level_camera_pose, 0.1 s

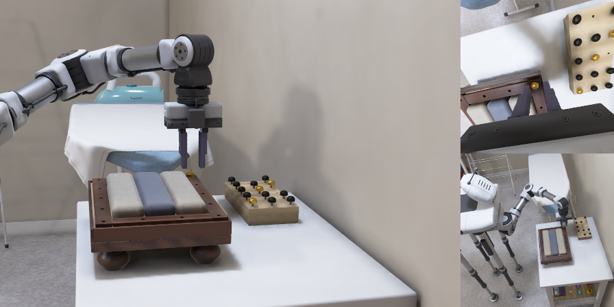R -70 270 1202, 1 100 0, 97 -1 24, 26. Base. Camera 384, 0 20 98, 100 -2 0
R482567550501600500597499524026 B500500500

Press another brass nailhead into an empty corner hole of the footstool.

R490567553
